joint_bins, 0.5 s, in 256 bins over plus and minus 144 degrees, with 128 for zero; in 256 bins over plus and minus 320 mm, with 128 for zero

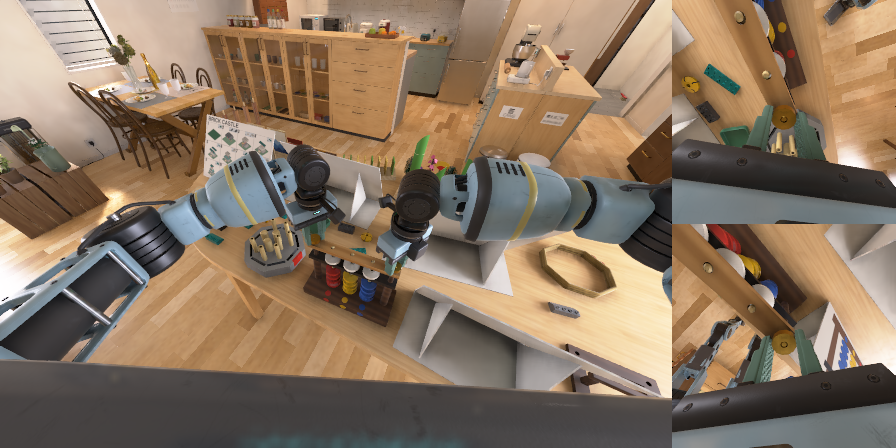R joints 102 32 -100 106 88 -80 -145, 426 -121 221, 0 0 -100, 63 -78 0, 29. L joints 83 18 -72 83 71 -100 94, 503 80 223, 0 0 -100, -56 83 0, 29. Torso joints 503. Base. Head 3 45. Camera 114 4 670, 70 4 -71, 5 -100 0

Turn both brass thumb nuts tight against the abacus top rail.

128 128 128 128 128 128 185 51 131 129 124 128 131 131 73 51 128 128 128 128 128 128
